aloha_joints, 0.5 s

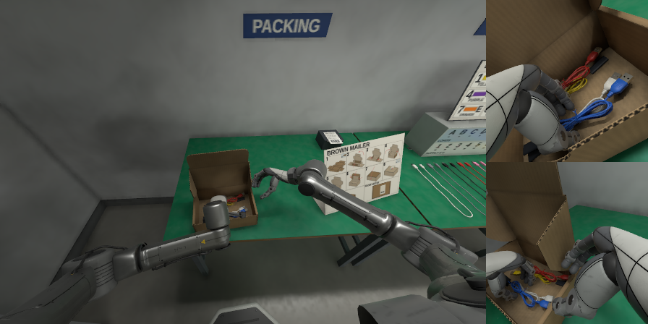R joints 18 47 -35 116 62 -46 40, 550 -136 938, -21 63 -75, 95 32 0, 48, tips 13 19 134, 24 83 135, 6 83 135, -12 83 132. L joints 32 24 -74 104 0 -83 85, 528 18 818, 0 0 -100, -100 -3 0, 33, tips 14 -25 134, 25 -74 135, 6 -74 135, -12 -76 131. Torso joints 832. Base. Head -8 45. Camera 132 -13 1533, 70 -10 -71, -14 -99 0
[0.565, 0.420, -1.286, 1.812, 0.002, -1.453, 1.491, 0.32, 0.014, -0.025, 0.134, 0.025, -0.074, 0.135, 0.006, -0.074, 0.135, -0.012, -0.076, 0.131, 0.316, 0.815, -0.610, 2.029, 1.076, -0.807, 0.696, 0.46, 0.013, 0.019, 0.134, 0.024, 0.083, 0.135, 0.006, 0.083, 0.135, -0.012, 0.083, 0.132, 0.832, 0.000, 0.000, 0.000, -0.141, 0.784]

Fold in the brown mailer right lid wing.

[0.557, 0.415, -1.297, 1.785, -0.011, -1.433, 1.500, 0.17, 0.015, -0.031, 0.133, 0.025, -0.072, 0.134, 0.006, -0.073, 0.135, -0.012, -0.076, 0.131, 0.383, 0.621, -0.652, 2.007, 0.772, -0.924, 0.935, 0.45, 0.014, 0.019, 0.134, 0.026, 0.082, 0.135, 0.006, 0.083, 0.135, -0.012, 0.084, 0.132, 0.831, 0.000, 0.000, 0.000, -0.140, 0.784]
